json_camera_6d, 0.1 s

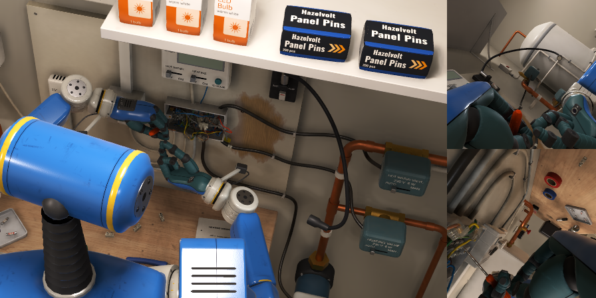R -134 -8 1708, -47 -81 -35, -82 25 52, 0, tips 15 44 122, 17 52 123, 7 45 62. L -137 -29 1716, 56 55 62, -82 25 52, 0, tips 13 -43 122, 17 -50 123, 6 -45 63. Camera 1515, 6 -70 -71
{"right": {"position": [-0.134, -0.008, 1.708], "rotation": [0.338, -0.531, 0.777, -0.815, 0.248, 0.524], "gripper": 0.000, "thumb": [0.015, 0.044, 0.122], "index": [0.017, 0.052, 0.123], "middle": [0.007, 0.045, 0.062]}, "left": {"position": [-0.137, -0.029, 1.716], "rotation": [-0.133, 0.794, -0.593, -0.818, 0.250, 0.518], "gripper": 0.000, "thumb": [0.013, -0.043, 0.122], "index": [0.017, -0.050, 0.123], "middle": [0.006, -0.045, 0.063]}}

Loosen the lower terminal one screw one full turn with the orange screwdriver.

{"right": {"position": [-0.133, -0.009, 1.710], "rotation": [0.339, -0.532, 0.776, -0.813, 0.250, 0.526], "gripper": 0.000, "thumb": [0.020, 0.071, 0.107], "index": [0.023, 0.025, 0.108], "middle": [0.007, 0.045, 0.062]}, "left": {"position": [-0.135, -0.030, 1.719], "rotation": [-0.129, 0.792, -0.597, -0.814, 0.260, 0.520], "gripper": 0.000, "thumb": [0.019, -0.069, 0.109], "index": [0.022, -0.025, 0.109], "middle": [0.006, -0.045, 0.063]}}
